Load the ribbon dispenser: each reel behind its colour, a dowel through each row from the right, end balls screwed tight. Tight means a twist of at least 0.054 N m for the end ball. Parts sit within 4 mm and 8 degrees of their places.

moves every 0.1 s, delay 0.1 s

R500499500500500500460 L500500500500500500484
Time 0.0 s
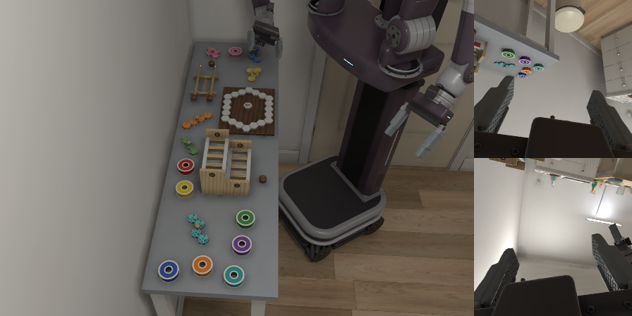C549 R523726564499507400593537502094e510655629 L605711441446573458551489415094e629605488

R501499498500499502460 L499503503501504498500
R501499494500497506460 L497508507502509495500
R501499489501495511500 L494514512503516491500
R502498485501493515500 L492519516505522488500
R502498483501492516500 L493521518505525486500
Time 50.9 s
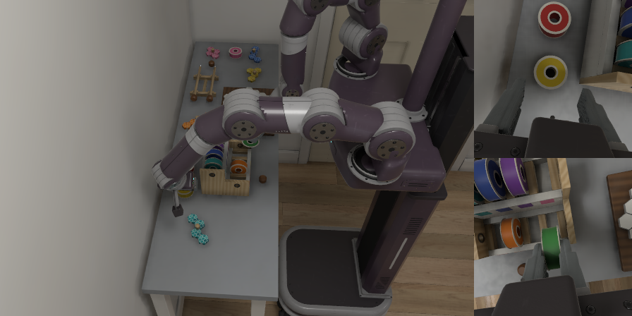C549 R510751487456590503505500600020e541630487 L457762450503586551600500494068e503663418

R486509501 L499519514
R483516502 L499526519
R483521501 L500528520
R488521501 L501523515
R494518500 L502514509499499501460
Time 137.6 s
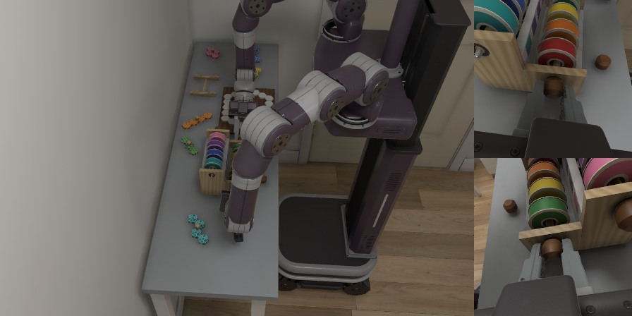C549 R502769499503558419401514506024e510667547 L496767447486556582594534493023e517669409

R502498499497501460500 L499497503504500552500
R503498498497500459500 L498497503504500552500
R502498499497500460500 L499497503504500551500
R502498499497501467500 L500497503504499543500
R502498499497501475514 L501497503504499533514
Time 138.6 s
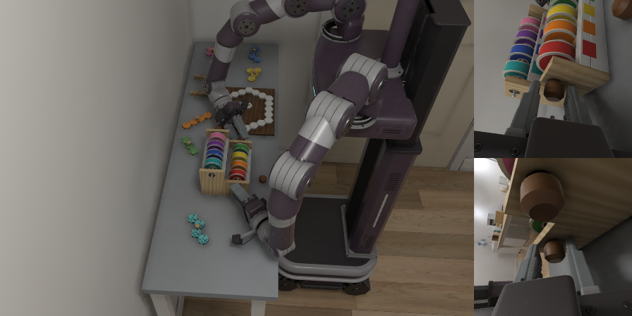C549 R503768498542535416442581505033e505685549 L496767447448511584518598499032e530693401

R500500501501500518500 L501500500498500477500
R500500501502500529500 L501500500497501463500
R499500501503500536500 L502501500497501453500e477454506
R499500502504500540500 L503501500496501449500
R499500502504500540500 L503501501496501448500
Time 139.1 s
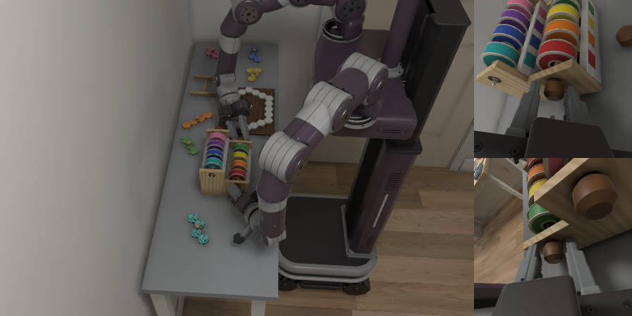C549 R502769498514555418406534507033e507671548 L496767447472548583582557495032e522674404

R499500502504500540500 L502500500496501448500
R499500502503500540500 L502499500495501449500
R499499502503500541500 L503499499495501449500
R499499501503500541500 L503499500496501448500
R498499501504500541500 L504500500496501448500
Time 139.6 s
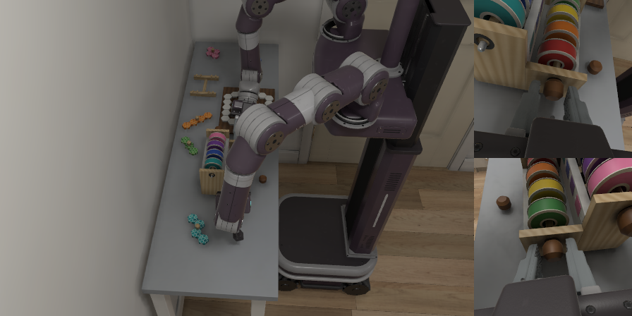C549 R502769498477556420405470507033e515667545 L497767447519557580597477494032e510672416

R498498501503500540500 L504499500496501450500
R499498501502500534500 L503499500497501457500
R500498501501501525486 L503499501498501468486
R500498501501501515500 L503499502499501482500
R501498501500500506500 L503498502500500493500
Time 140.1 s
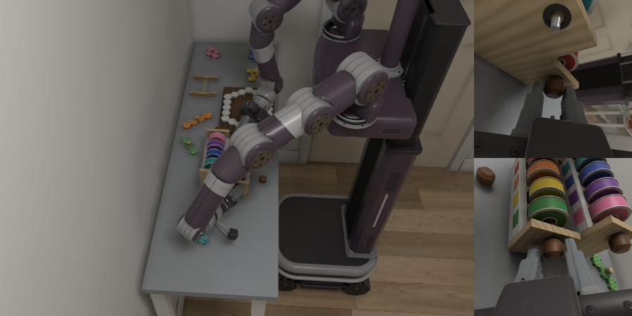C549 R501768499451541423432426504024e521677542 L497767447552538577562422497024e509695424

R501499500
R501499500499500498500 L502499501501500502500
R501499500499500491500 L501500501502500512500
R501500500498500482500 L501500502503500524500
R502500499497500472500 L500500502503500537500
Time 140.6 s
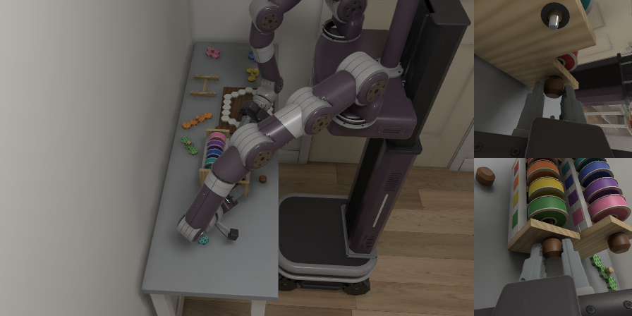C549 R501769499457545422424435505024e520674543 L498767447545543578574433495024e508688422

R502500499497500464500 L499500502503500546500
R502499499497500460500 L499499502503500550500
R502499499497500459500 L499498502503500552500
R502499499497500460500 L499498502503500551500
R502498499497501460500 L499498503504500552500
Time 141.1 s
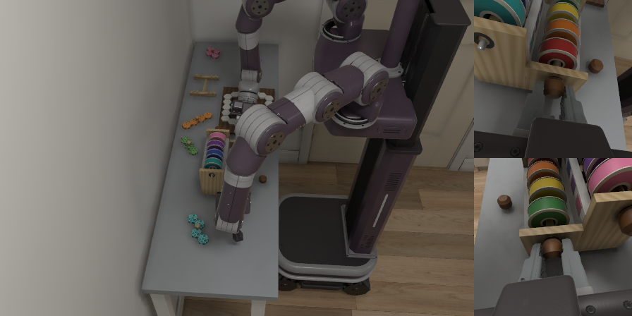C549 R502769499499559419400507506024e512666547 L496768447491557581597525494023e515668411

R502498499497501460500 L499497503504500552500
R502497498496501460500 L499497503504500552500
R502497498496501459500 L499497503504500552500
R502497499496500461500 L500497504504500551500
R501498499497500467500 L500497504504499543500
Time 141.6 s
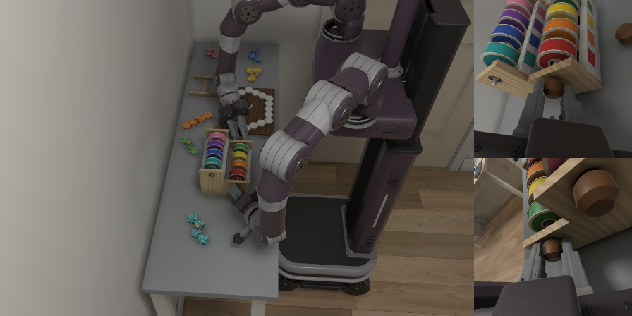C549 R503769499536543417429570505024e505677549 L496767447451524584539592496023e527682401

R501498499497501475500 L501497503504499533500
R501498499498501486500 L501498503502500519500
hold
hold
hold
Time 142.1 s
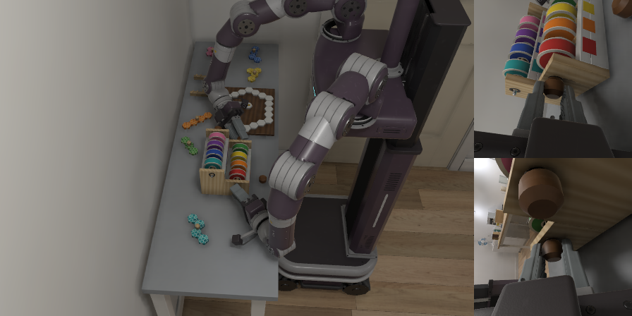C549 R503768499543535417443582505024e505685550 L495767447447511584518598498023e530692401

R501499499499501500515 L501499503501501500515
R501499499499501500509 L501499503501501500510
R502499500500500500500
hold
R501499501500500505500 L501499500500500494500
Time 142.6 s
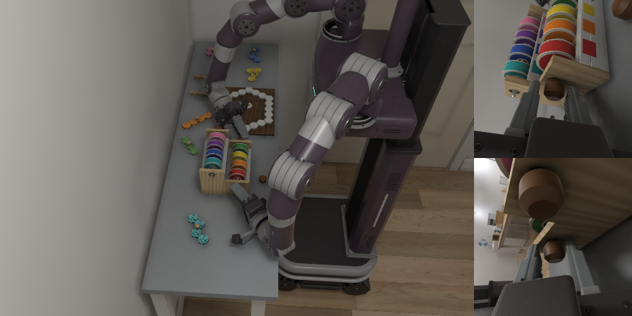C549 R503768498542535416443582505033e505685549 L495767448448511585518598499033e530693401

R500500501501500514500 L501499500499500483500
R500500501502500524500 L501500501498500470500
R500500501502500533500 L502501501497501458500
R499500501503500538500 L503501500496501451500
R499500501504500540500 L503500499495501448500
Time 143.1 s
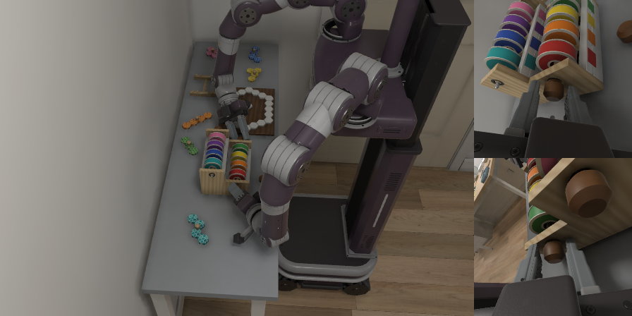C549 R502769498518554418409541507033e507672548 L496767448467544583576565496033e523676403

R499500501504500540500 L502500499496501448500
R499500501503500541500 L502500500496501448500
R499500501503499540500 L503500500496501449500
R499499502504500541500 L503500500496501448500
R498499502504500541500 L503499500496501448500
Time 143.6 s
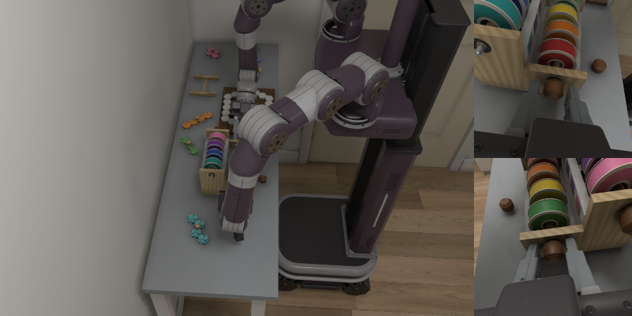C549 R502769498481557420403477507033e514667545 L497767448513558581599487494033e511671415

R498499502503500541500 L503499500496502448500
R499498501502500537500 L504499500496502452500
R500498501502501530500 L504499501497501461500
R500498501501501520486 L503498502498500475485
R500498501500500510500 L503498502500500489500
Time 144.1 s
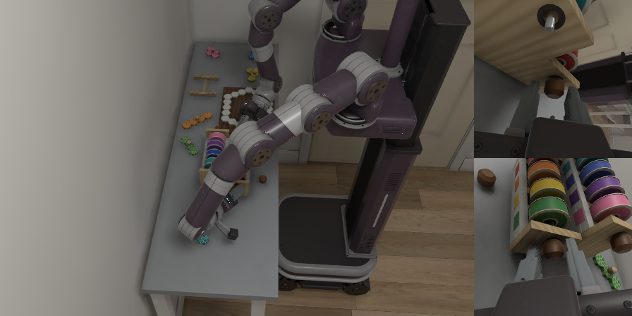C549 R501768499452541423431427504024e521677542 L497767447551538577563423496033e508694424

hold
L502499501
R501499500 L501499500500500500500
hold
L501499501
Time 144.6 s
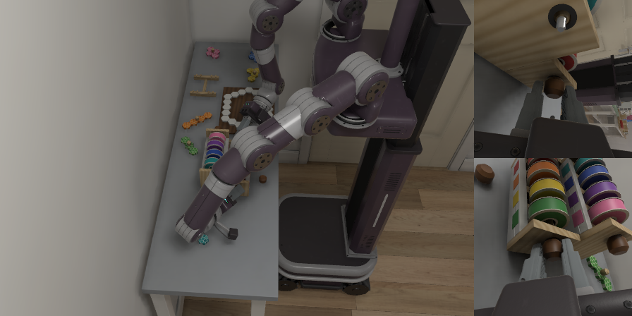C549 R501768499451540422433426504024e521677542 L498767447552536577561421496024e509696424

hold
R501499501499500495500 L501500502500500506500
R501499500499500487500 L501500501501500517500
R501500500498500476500 L500500501502500531500
R502500499497500467500 L500500502503500542500
R503500499497500462500 L499499502503500549500
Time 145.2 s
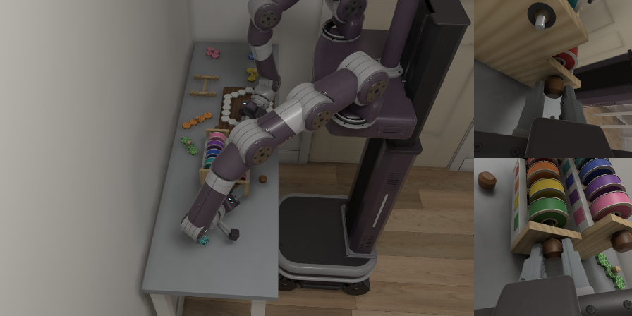C549 R501769499462549421417445505024e517670544 L497768447538549578583445494024e508679419

R503499499497500460500 L499499502504500551500
R503499499497500459500 L499498503503500551500
R502499499497501460500 L499498503503500551500
R502499499497501460500 L499498503504500552500
R503499498497500459500 L499498503505500552500
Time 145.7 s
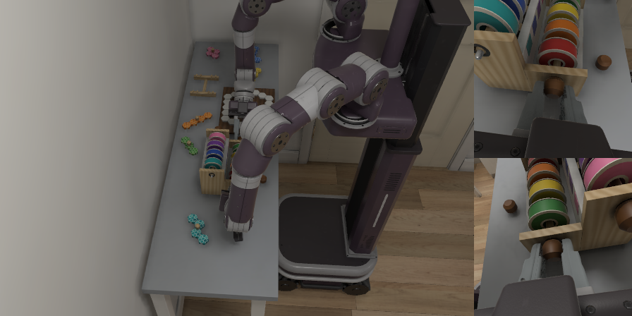C549 R502769499502558419401514507024e509667548 L496768447486556582594534493023e519670408

R503499498497500459500 L499497503504499552500
R502498499497500459500 L499497504504499553500
R502498499497501464500 L500497504504500548500
R502498499497501471500 L500497504504500539500
R502499499498501480514 L501497503503500526514
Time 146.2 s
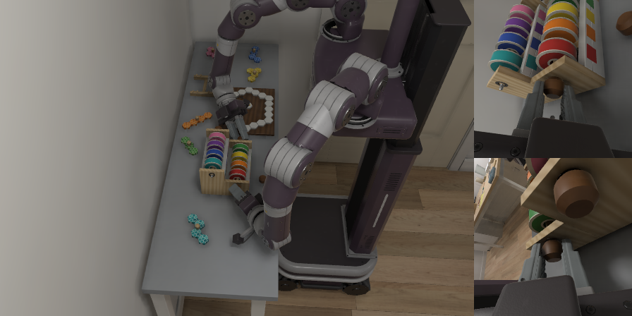C549 R503768499540539417436577505024e505682550 L495767447449517584528596497024e530689402

R502499499498501491509 L501498503502500512509
R502499499499501498500
hold
R500499500500500505500 L501499500500500494500
R500500500501500513500 L501500500499500483500e492480496
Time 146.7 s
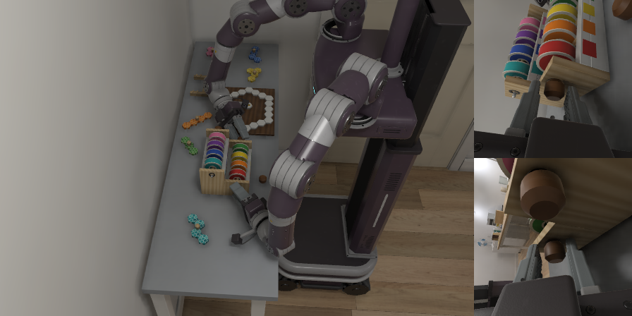C549 R503768498542535416442581505033e505684549 L495767448448511584518598499033e530692402

R500500501501500523500 L501500501498500470500
R499500501502500533500 L502500501497501458500
R499500501503500539500 L503500500496501451500
R500500501504500540500 L503501499496501449500
R499500502504500541500 L502501499496501448500
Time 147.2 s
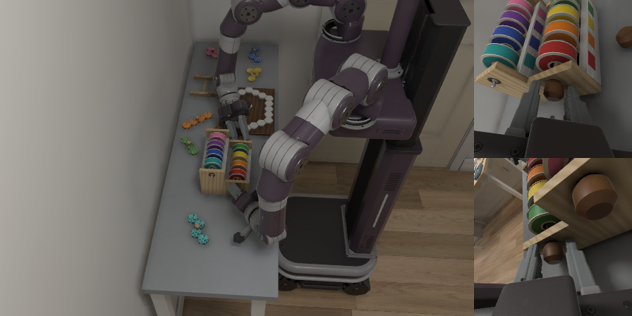C549 R502769498514555418406534507033e508669548 L496767448471547583581558495033e521672405

R499500502504500540500 L502500499496501447500
R499500502503500540500 L502499500495501448500
R499499502503500541500 L503499500495501448500
R498499501503500541500 L503500500496501448500
R498499501504500541500 L503500500496501448500
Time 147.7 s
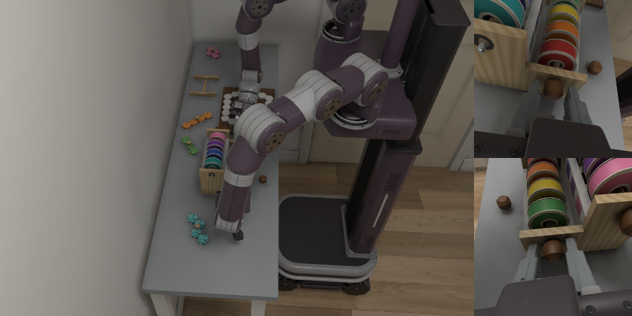C549 R502769499477556421405470507033e516668544 L497767448519557580597477494033e510674417

R499498501503500537500 L504499500496501453500
R499498501502500530500 L503498501497501462500
R500498501501500520486 L503498501498500474486
R500498501500501509500 L503499501500500488500
hold
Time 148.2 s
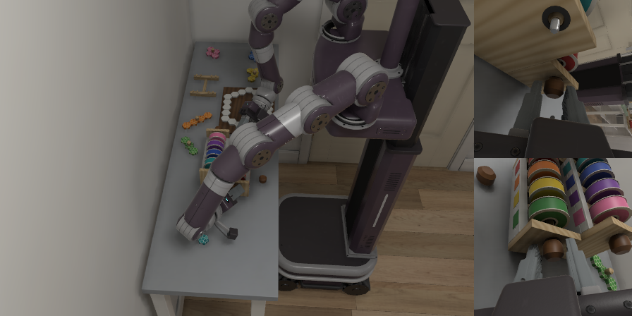C549 R501768499452541423432426503024e520677542 L498767447552537577562421497023e508696424

hold
R501499500499500496500 L501499502501500506500
R501500500498500487500 L501500502501500517500
R501500500497500476500 L500500502502500531500
R502500499497500467500 L500500502503500542500
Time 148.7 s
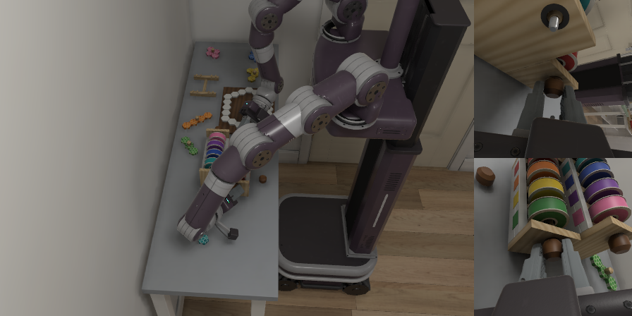C549 R501769499459547422421439505024e519673543 L497767447542546578578438495024e508685421

R502499499497500461500 L500500502503501549500
R502499499497500460500 L499499502503501551500
R502499499497500460500 L499499503504500551500
R502499499497500460500 L499498503504500551500
R502499499497500459500 L499498503504500552500
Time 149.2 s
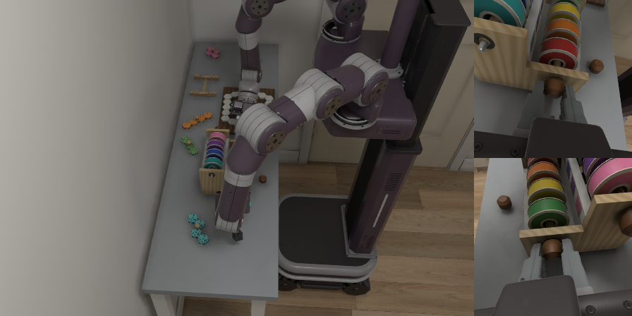C549 R502769499494559419400499506024e511666547 L496768447496558581599516494023e516669411

R502498499497501460500 L499497504504500552500
R503498499497501460500 L500497504504500552500
R502498499496500460500 L500497504504500552500
R502498499496500463500 L500497503504500548500
R502498499497501470500 L500497503504500539500
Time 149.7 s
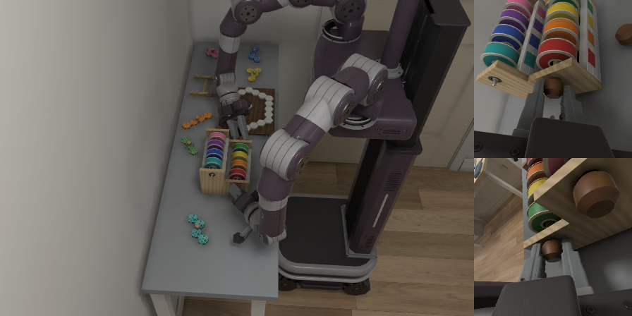C549 R503768499536543417429570505024e505679549 L495767447452524584540592496023e528685402

R502498499498501480500 L501498503503500526500
L501498503
L501498503501500503500
hold
hold
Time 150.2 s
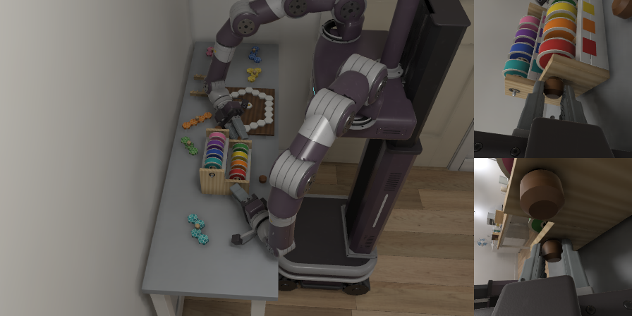C549 R503768499542535416442581505024e505685550 L495767447447511584518598498023e531692402

R501499499500500499514 L501499503501500501515
R501499499500500499509 L501499503501500501510
hold
hold
R501500501500500505500 L501499500500501494500
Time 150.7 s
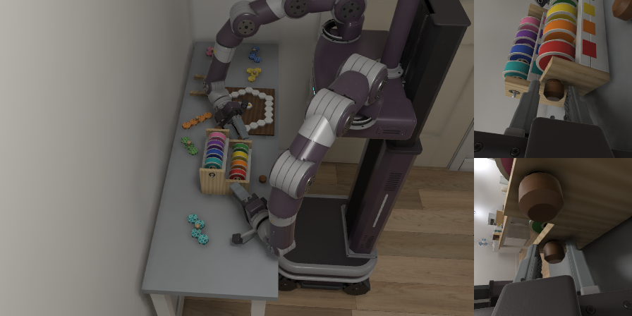C549 R503768498542534416443582505033e505685549 L495767448447510584517599499033e531693402

R501500501501500514500 L501499500499501483500
R500500501502500524500 L501500501498500469500
R500500500502500533500 L502501501497500458500
R500500501503500538500 L502501500496501451500
R500500501504500540500 L502500499496501449500
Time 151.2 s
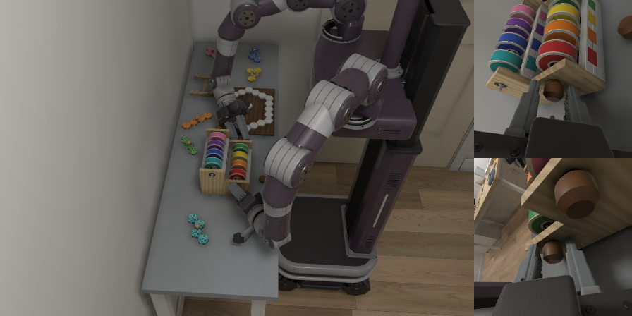C549 R502769498526549417416554506033e506672548 L496767448459536584562578497033e524676404

R498500501504500541500 L503500499496501448500
R499500502504500541500 L503500500496501448500
R499500502503500540500 L503500500495502448500
R498499502503500540500 L503500500496502448500
R498499501503500540500 L503499500496501448500
